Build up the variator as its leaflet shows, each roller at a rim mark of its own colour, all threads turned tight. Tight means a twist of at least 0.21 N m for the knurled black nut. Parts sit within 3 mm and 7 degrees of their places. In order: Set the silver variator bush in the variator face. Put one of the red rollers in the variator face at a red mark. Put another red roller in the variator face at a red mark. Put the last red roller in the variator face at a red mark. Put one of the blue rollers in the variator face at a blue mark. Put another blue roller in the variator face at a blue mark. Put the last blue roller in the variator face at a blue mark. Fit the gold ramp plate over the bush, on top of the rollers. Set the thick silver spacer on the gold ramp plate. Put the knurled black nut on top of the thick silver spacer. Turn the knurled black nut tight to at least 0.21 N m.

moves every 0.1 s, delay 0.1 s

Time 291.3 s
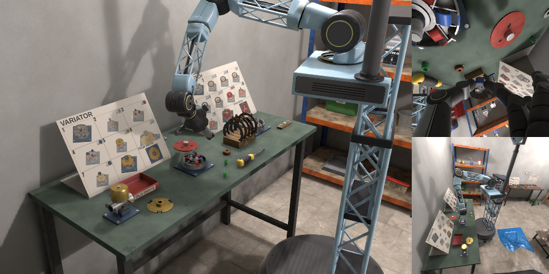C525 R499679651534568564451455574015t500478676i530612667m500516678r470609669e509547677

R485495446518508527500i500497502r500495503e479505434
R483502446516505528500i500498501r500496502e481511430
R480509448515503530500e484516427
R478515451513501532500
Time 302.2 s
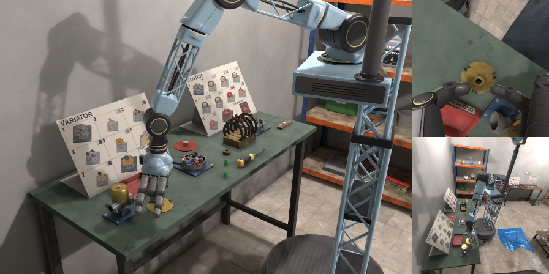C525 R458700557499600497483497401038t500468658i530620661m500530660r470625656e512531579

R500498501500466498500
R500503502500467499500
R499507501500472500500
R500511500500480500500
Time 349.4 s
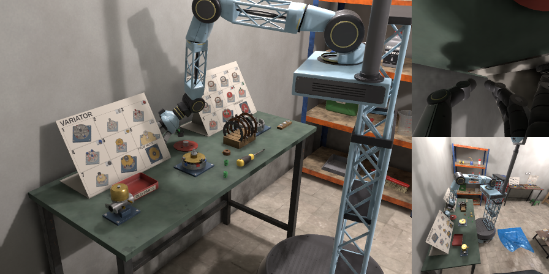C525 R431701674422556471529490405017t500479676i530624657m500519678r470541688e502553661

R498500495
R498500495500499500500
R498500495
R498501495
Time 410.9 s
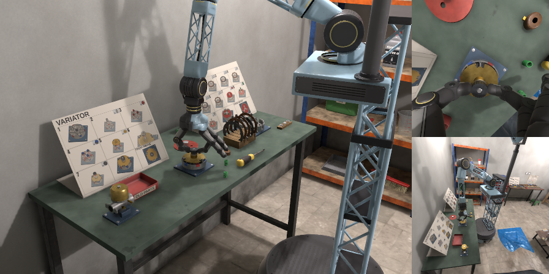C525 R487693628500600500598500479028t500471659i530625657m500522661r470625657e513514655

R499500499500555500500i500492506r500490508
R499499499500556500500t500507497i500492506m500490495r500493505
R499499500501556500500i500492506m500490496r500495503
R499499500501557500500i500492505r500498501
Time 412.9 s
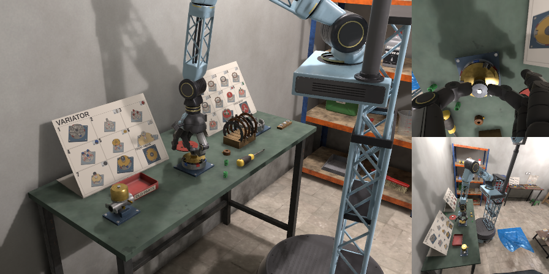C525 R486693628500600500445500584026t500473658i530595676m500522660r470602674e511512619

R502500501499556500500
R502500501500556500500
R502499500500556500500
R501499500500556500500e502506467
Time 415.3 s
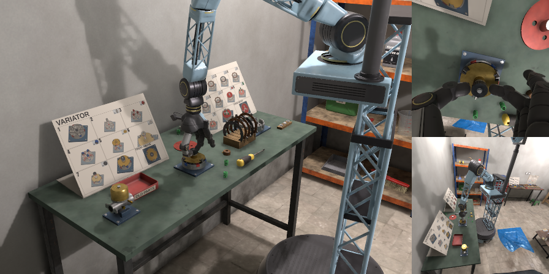C525 R487693628500600500540500591036t500468658i530599674m500528661r470604673e511513607

R500499500499444500500i500516490r500511492
R500500500500444500500i500513491r500514489
R500500500500444500500i500510493r500511491
R500500499500444499500i500508494
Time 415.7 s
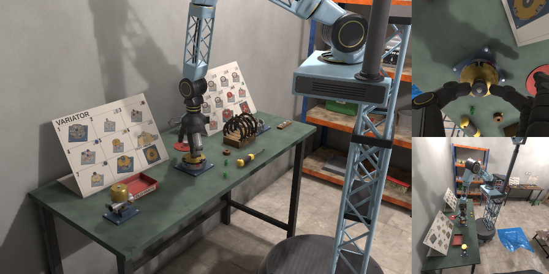C525 R487693628500600500463500593035t500470658i530616664m500528660r470614666e511512618

R500500501500444500500
R501500500500444500500i500503497r500505496
R501500500500444500500i500501499
R500500499500444499500r500503497
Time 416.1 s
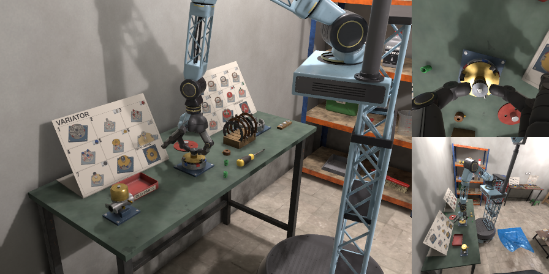C525 R487693628499600500407499538035t500470658i530624658m500528660r470622660e511511624

R500500500500444499500
R500500500499444499500
R501500500499444500500
R501500500500445500500
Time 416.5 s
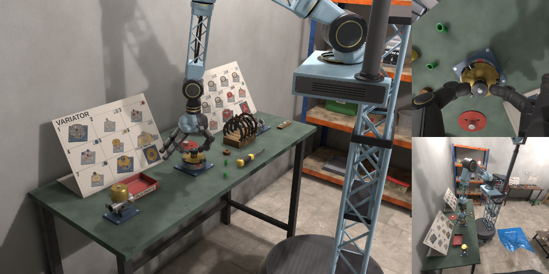C525 R487693628500600500408500460035t500470658i530625657m500528660r470624657e511511629

R501500500500444500500
R500499499500444500500
R500500501500444500500
R500500501500444500500
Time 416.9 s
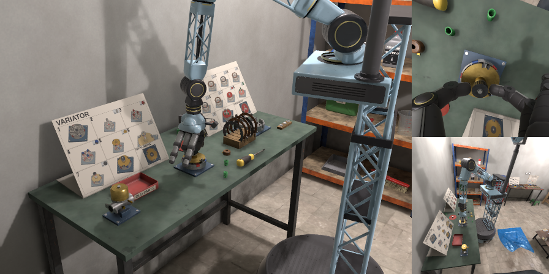C525 R487693628500600500465500406035t500470658i530624657m500528660r470624657e511511634

R501500500500444500500
R501500500500445500500e501502518
R501500500499445500500e502503521
R500500501499444500500
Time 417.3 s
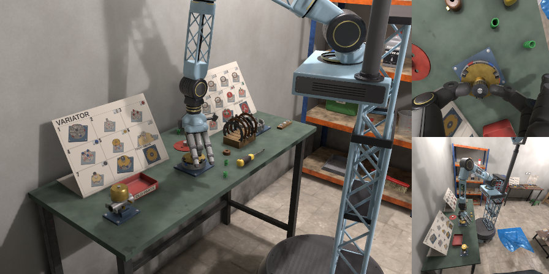C525 R487693628500600500542500409035t500470658i530624657m500528660r470625657e512512641

R500500501500444500500
R500499500500446500500
R500499499500458500500
R500500500500478500500
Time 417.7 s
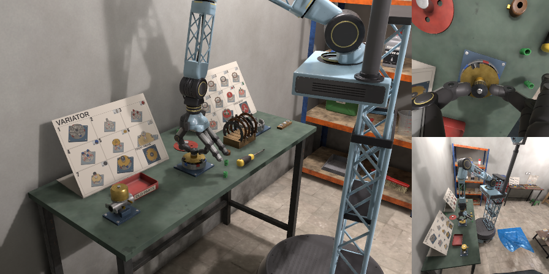C525 R487693628500600500594500466035t500470658i530624657m500528660r470625657e513514652

hold
hold
hold
hold
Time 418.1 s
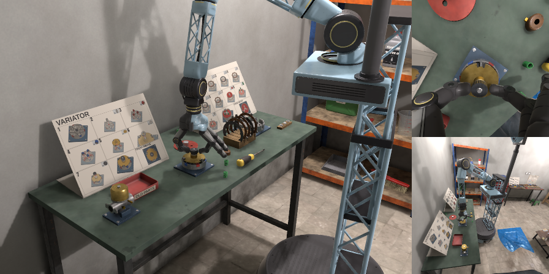C525 R487693628500600500599500485035t500470658i530624657m500528660r470625657e513515655

hold
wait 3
Rt500503500m500497500
R500500501500501500500t500505500m500495500
Rt500502500
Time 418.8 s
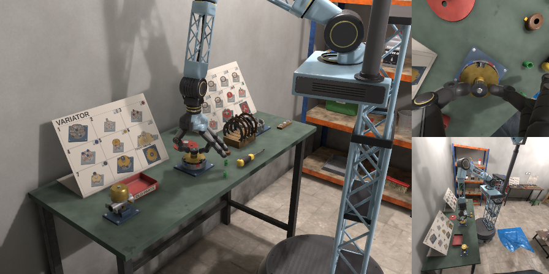C525 R487693628500600500599500485033t500471658i530624657m500526660r470625657e513515655

R501500500500505500500t500499500m500495500
R501500500500522500500t500500499m500499499
R500500500500541500500t500503498i500496504m500496498r500496504
R499500499500553500500t500506497i500493506m500493496r500493506
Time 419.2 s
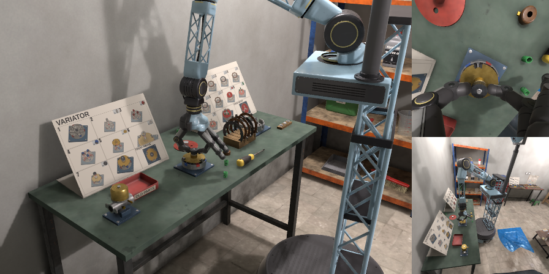C525 R487693628500600500594500465029t500471658i530624657m500523660r470624657e513514653

R500500499500556500500t500506498i500493506r500493506
R499500500500557500500t500507498i500492506m500492497r500492506
R499499500501557500500i500492506r500492506
R499499500501556500500i500492506r500492506
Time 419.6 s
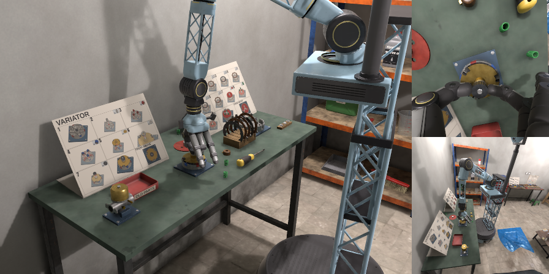C525 R487693628500600500541500409026t500473657i530616664m500523659r470616664e512512643

R499500500500556500500i500492505m500491497r500492505
R499500501500556500500i500492505r500492505
R499500501500556500500i500493504r500492505
R499500501500556500500i500492504r500492505
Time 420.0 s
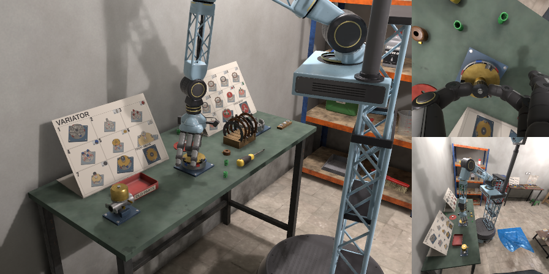C525 R487693628500600500463500407026t500474657i530606671m500523660r470606671e511512635

R499500501500557500500
R499500502500557500500i500494503r500497501
R500500502500556500500i500494503r500499500
R500500502500556500500
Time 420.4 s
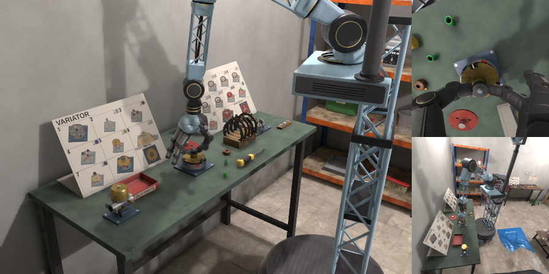C525 R487693628500600500407500462026t500474657i530599675m500523660r470599675e511511630

R500500502500556499500r500497501
R500500502500556499500
R501500502500556500500r500496502
R501500503500557500500
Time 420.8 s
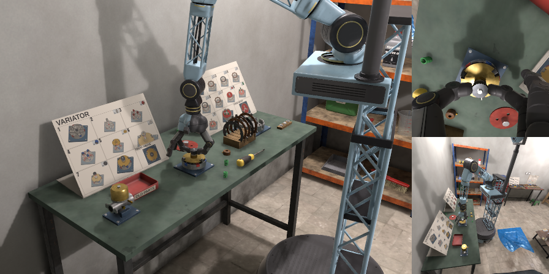C525 R486693628500600500405500530026t500473657i530595676m500523660r470597675e511512624

R501500502500557500500
R501500502500556500500
R502500502500556500500
R502500502500556500500
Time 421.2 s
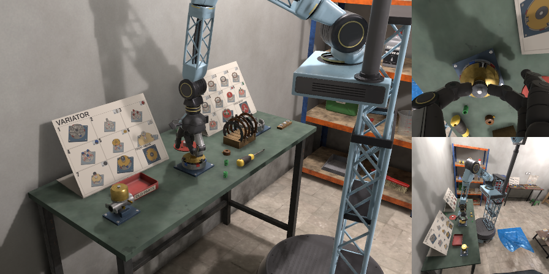C525 R486693628500600500464500593026t500473658i530595676m500522660r470595676e511512618

R502500501500557500500
R502500501500557500500
R502500501500556500500
R502500500500554501500
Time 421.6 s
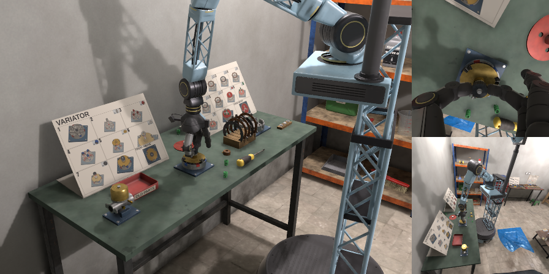C525 R487693628500600500543500590026t500473658i530595676m500522660r470595676e511513609

R502500500500552501500e502507471
R501500500500550500500
R501500500500548500500
R500500500500540500500
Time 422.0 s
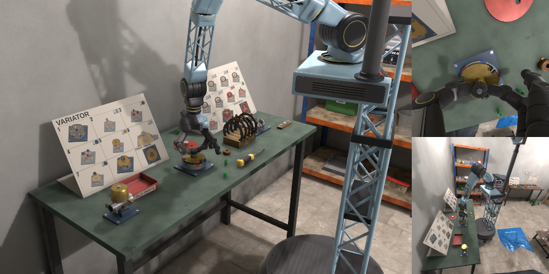C525 R487693628500600500592500538026t500473658i530595676m500522660r470595676e512516597

R500500500500523500500
hold
Rt500505498m500493497r500499500
Rt500503499i500499500m500496498
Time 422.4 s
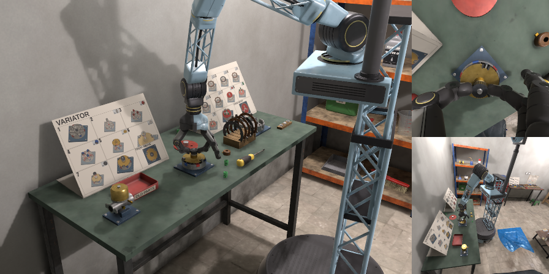C525 R487694628500600500599500510026t500473658i530595676m500522660r470595676e513518592

Rt500502499i500501499m500497499r500501499
R500500500500498500500t500501500i500501500m500498500r500501500
R500500500500496500500t500499500i500501500m500499500
R500499500500482500500m500499500
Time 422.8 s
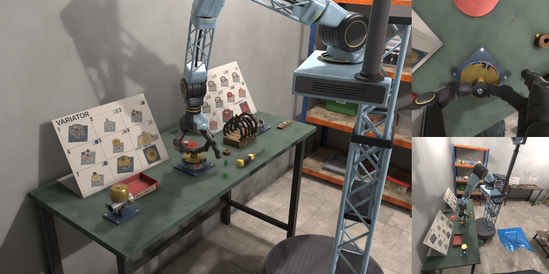C525 R487693628500600500599500512027t500473658i530596676m500523660r470595676e513518592

R501500500500466500500t500499500m500500499
R500500501500455500500t500499500m500501500
R500500501499451500500t500497500m500502500
R500500500499449500500m500503500
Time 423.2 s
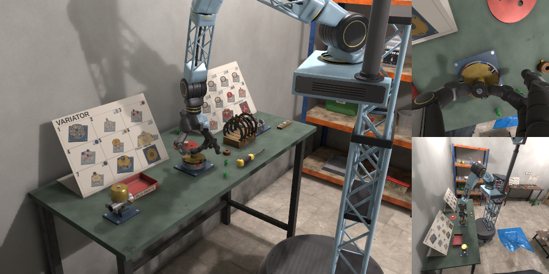C525 R487693628500600500582500557030t500471658i530596676m500524660r470595677e512516598

R500500500500446500500m500502500
R500500501500445500500t500500499i500513493m500502500r500513493
R500499500500444500500t500501500i500517490r500517491
R500499501500444500500i500517490r500517490
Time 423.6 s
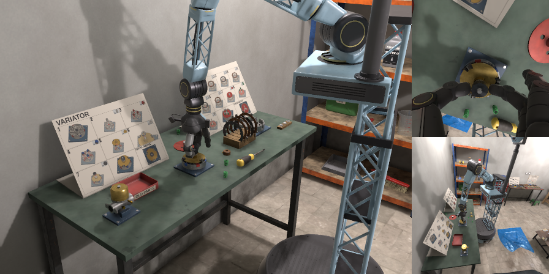C525 R487694628500600500520500598034t500469657i530601673m500527660r470601674e511513610

R500499500500444500500i500516489r500513491
R500500500500444500500i500513490r500507494
R500500500499444499500i500509492r500508494
R500500500499445499500i500505495
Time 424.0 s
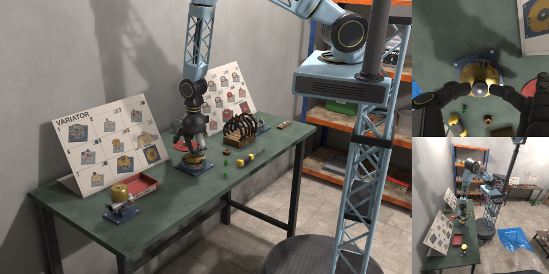C525 R487693628500600500444500583034t500470658i530620661m500527660r470614666e511512619

R500500500500445500500
R500500500500444500500r500505496
R501500499500444500500i500501499r500505496
R500500500500444500500r500505496
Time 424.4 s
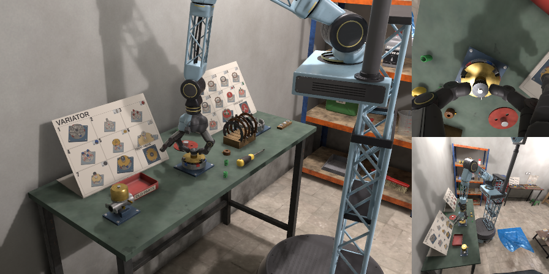C525 R487693628500600500402500518034t500470658i530624657m500527660r470620662e511512625

R501500500500445500500r500504496
R500500500500445500500r500503497
R501500500500444500500
R500500500500444500500
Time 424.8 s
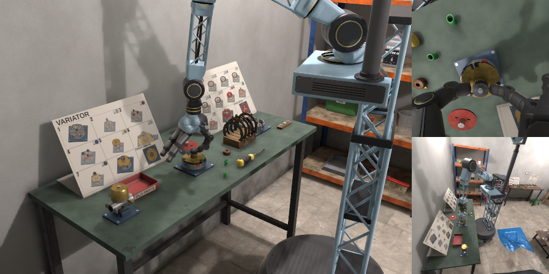C525 R487693628500600500418500443034t500470658i530624657m500527660r470624658e511511629

R501500500500444500500
R501500500500445500500
R501500500500445500500
R500500500500451500500e501501513
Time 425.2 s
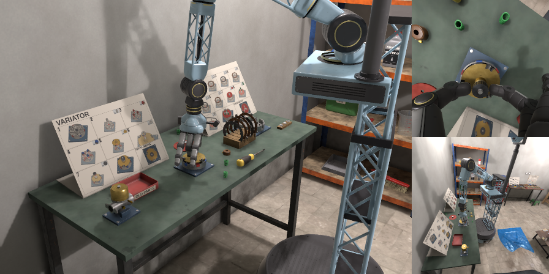C525 R487693628500600500483500401034t500470658i530624657m500527660r470624657e511512635

R500500500500470500500
hold
hold
Rt500501500m500499500
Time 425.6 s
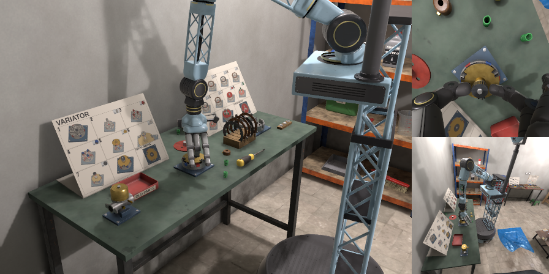C525 R487693628500600500520500402034t500470658i530624657m500527660r470624657e511512638

R500500500500502500500t500504500m500496500
Rt500505500m500495500
R500500500500505500500m500495500
R500500500500522500500t500499500m500499500
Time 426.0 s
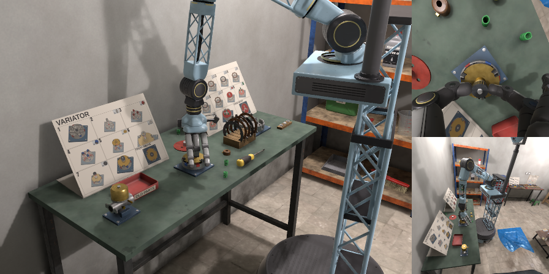C525 R487693628500600500518500402028t500473658i530624657m500524660r470624657e511512638

R500500500500540500500t500503498i500498502m500493496r500498502
R500500500500551500500t500508496i500496504m500485492r500493506
R499500501500553500500t500513494i500493506m500479489
R499499501500553500500i500492506r500492506
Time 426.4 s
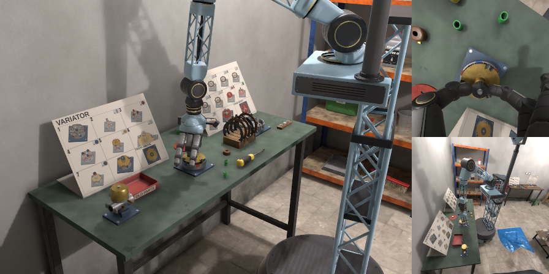C525 R487694628500600500463500407026t500473657i530622659m500522659r470621660e511512634

R500499501500553500500t500513494i500492506m500480490r500492506
R500499501500552500500i500492506r500492506
R500499502500552500500i500492505r500492505
R500499502500552500500i500492505r500492505
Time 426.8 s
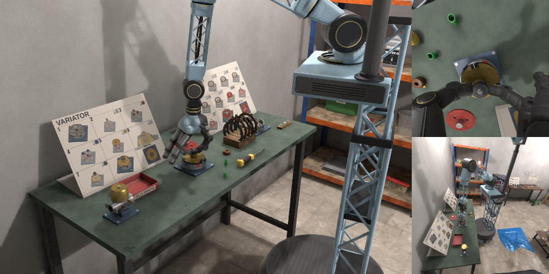C525 R487694628500600500410500457025t500474657i530613666m500522659r470612667e511512629

R500499502500553500500i500492505m500479490r500492505
R500499502500553500500i500492505r500492505
R501499502500553500500i500492505r500492504
R501499502500552500500i500491504
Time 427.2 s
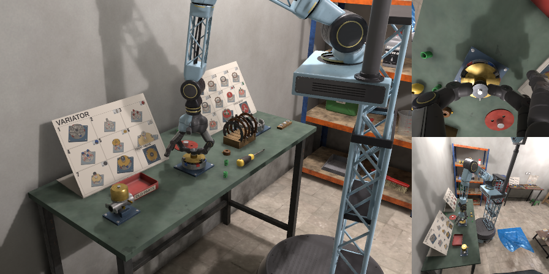C525 R486694628500600500405500530025t500474657i530603672m500522660r470602673e511512625

R501499502500552500500
R501499502500552500500i500495502r500496502
R501499502500550501500
R501499502500539501500
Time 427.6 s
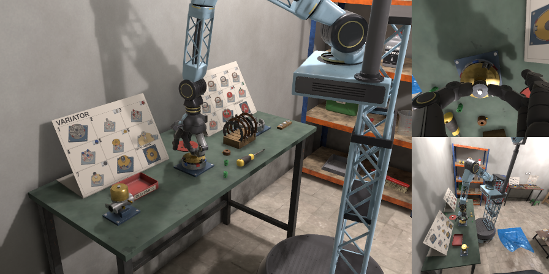C525 R486694628500600500450500586025t500474657i530595676m500522660r470596676e511512619

R501499502499527500500
R502499501499519500500
R502499501500518500500e500501491
R501499501500518500500
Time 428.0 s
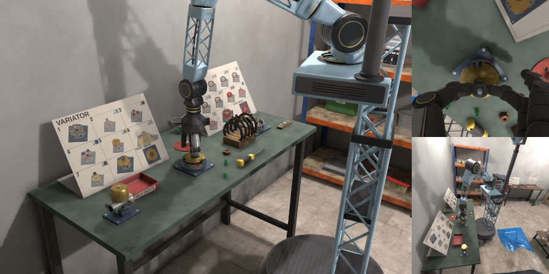C525 R486694628500600500486500599025t500474657i530594676m500522660r470595677e511512617

R501499501500517500500
R502499501500517500500
R502499501500517500500
R501499501500514500500
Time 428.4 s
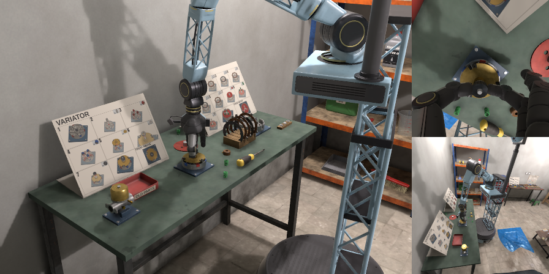C525 R487694628500600500511500599025t500474657i530594676m500522660r470595677e511513612

R501499501500509500500
R501499501500506500500
R500500500500498500500
hold
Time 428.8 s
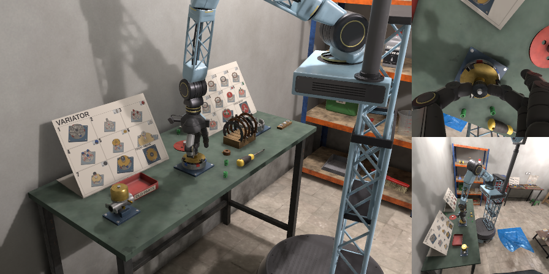C525 R487694628500600500523500597025t500474658i530594676m500522660r470595677e511513610

hold
hold
hold
R501499501500504500500
R501499501499506500500
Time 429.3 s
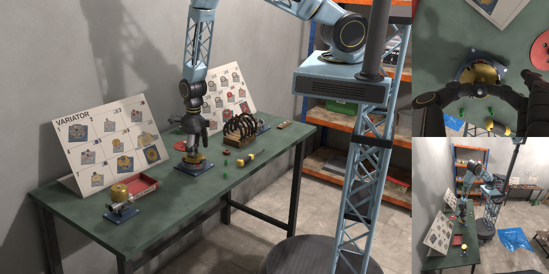C525 R487694628500600500519500598025t500474657i530594676m500522660r470595677e511513610

R501499501499505500500
hold
hold
Rt500507497m500489495
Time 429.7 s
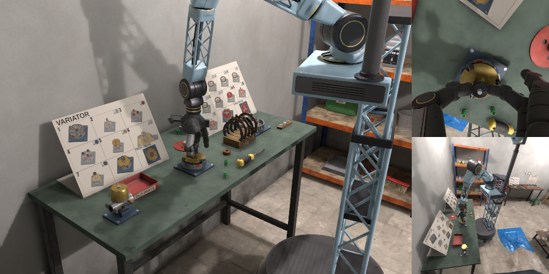C525 R487694628500600500524500597025t500474658i530594676m500522660r470595677e511513611

Rt500500499m500499500
Rt500499500m500500501
R501500500m500501500
R501500500500501500500t500500499
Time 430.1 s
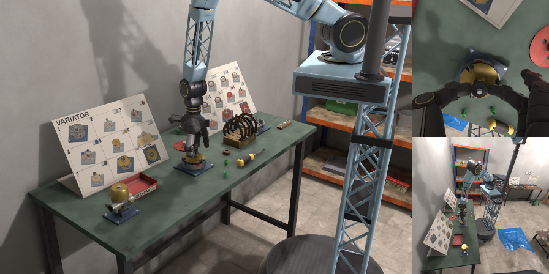C525 R487694628500600500524500597028t500472658i530594676m500523660r470595677e511513611

Rt500500499m500501499
Rt500495500i500502499m500505499r500502499
Rt500491501i500515492m500510499r500516491
Rt500488503i500520489m500512501r500519489
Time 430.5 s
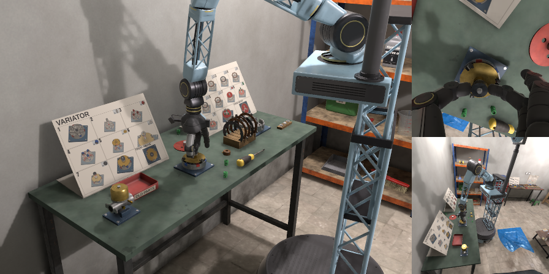C525 R487694628500600500525500597032t500470657i530595676m500525660r470595677e511513611

Rt500493502i500517490m500508502r500519488
Rt500498501i500514490r500515489
Ri500512491r500512491
hold
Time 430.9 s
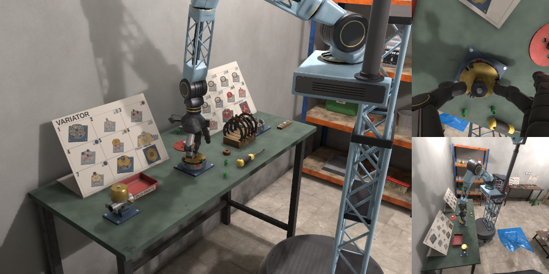C525 R487694628500600500525500597051t500461659i530615665m500536661r470616664e511513611

Ri500506495r500505496
R500495500i500502498
R500487500
R500477500
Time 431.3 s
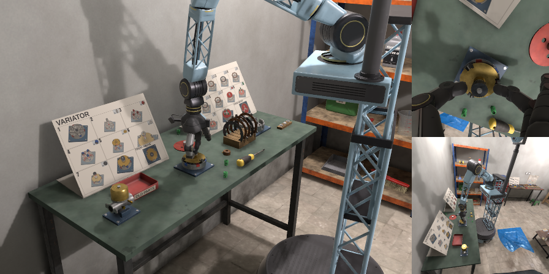C525 R487693628500600500525500597051t500462660i530624657m500536662r470624657e511513611

R501469500500500501500
R503465501500500503500
R506464500500500506500
R509471500500500507500
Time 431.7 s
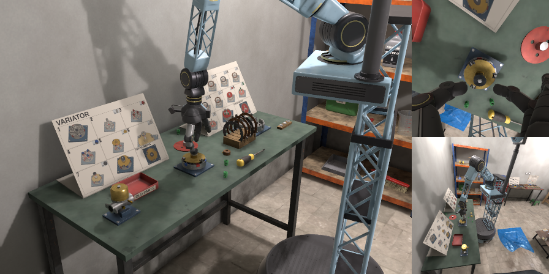C525 R487684628499600500525501597051t500462660i530624657m500536662r470624657e517503609

R508481500500500507500
R506488500500500506500
R506490501500500505500
R507490501500500505500
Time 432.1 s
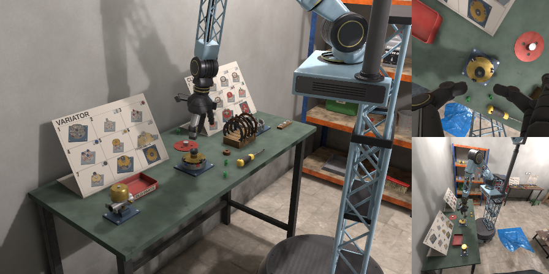C525 R490673628488599500525503597051t500462660i530624657m500536662r470625657e524492625

R506489500500500506500
R505489501500500506500
R505489500499500506500
R506488499499500507500
